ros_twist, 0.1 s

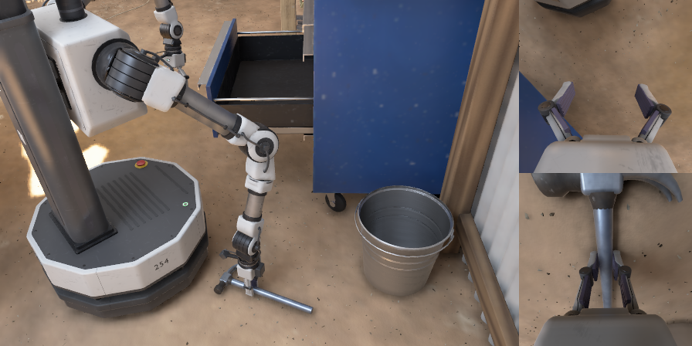R 226 -405 18, 0 1 -100, 91 41 0, 21. L 435 278 425, -19 -14 -97, -18 98 -10, 96. Camera -304 -1215 1237, 47 64 -61, 77 -64 -7

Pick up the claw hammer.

right_twist: {linear: {x: 0.065, y: -0.121, z: 0.109}, angular: {x: 0.04, y: 0.04, z: -0.08}}
right_gripper: {position: 0.000}
left_twist: {linear: {x: 0.000, y: 0.000, z: 0.000}, angular: {x: 0.00, y: 0.00, z: 0.00}}
left_gripper: {position: 0.096}
